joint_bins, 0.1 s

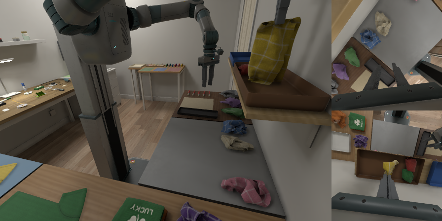R joints 111 11 -102 47 -70 95 -145, 778 -118 1381, 4 3 -100, 0 100 3, 2. L joints 101 35 -124 110 -91 60 33, 560 192 1062, 0 0 -100, -64 -77 0, 41. Torso joints 923. Camera 591 -769 1377, -27 85 -46, 96 28 -5

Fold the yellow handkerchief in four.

128 131 128 130 128 127 127 0 128 128 128 128 128 128 128 81 128
